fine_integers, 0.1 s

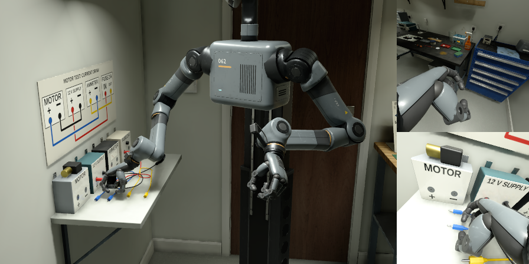R 461 -359 942, 35 15 -92, 24 -97 -6, 11, tips 17 27 108, 26 65 109, 6 44 75, -13 40 67. L 473 302 1118, 56 -33 -76, -36 -92 13, 12, tips 17 -27 107, 26 -66 109, 6 -43 75, -13 -40 67. Base. Camera 1417 866 1611, -74 -61 -27, -63 78 -1
46115,-35890,94211,-29586,-3453,-5678,1109,1749,2717,10787,2563,6536,10902,560,4417,7493,-1311,4030,6679,47339,30218,111787,26949,-4399,9454,1152,1746,-2662,10730,2567,-6582,10925,560,-4345,7506,-1309,-4011,6676,0,0,0

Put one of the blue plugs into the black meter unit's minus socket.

46545,-36147,92159,-29618,-3231,-5727,1122,1740,2709,10788,2549,6562,10935,560,4419,7503,-1312,4030,6731,47379,30202,111783,26951,-4399,9450,1159,1738,-2652,10725,2607,-6636,10867,560,-4345,7460,-1334,-4029,6612,-21,0,-6
